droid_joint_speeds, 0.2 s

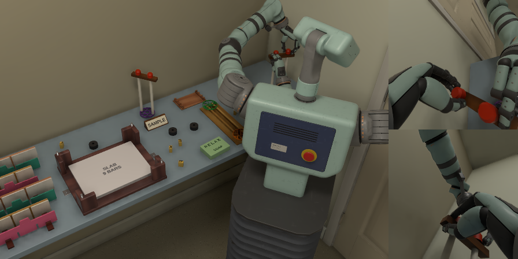R joints 59 -4 -59 57 -91 -58 155, 562 212 198, 82 57 0, 0 0 100, 1, tips 12 29 104, 13 48 106, 6 38 52. L joints 82 42 -43 57 135 -106 -22, 603 150 219, 0 1 -100, -6 100 1, 20, tips 12 -21 105, 20 -54 105, 6 -54 105. Torso joints 251. Base. Camera -1104 -79 1221, 70 28 -66, 37 -93 0

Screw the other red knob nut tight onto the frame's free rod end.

[0.00, 0.01, 0.00, 0.01, 0.00, 0.00, 0.01, 1.00, 0.000, 0.000, 0.000, 0.000, 0.000, 0.000, 0.000, 0.000, 0.000, -0.25, 0.52, -0.21, 1.21, -1.18, 1.28, 1.73, 0.68, -0.002, 0.021, 0.001, 0.000, -0.017, 0.000, 0.000, -0.025, 0.001, 0.000, 0.000, 0.000, 0.00]
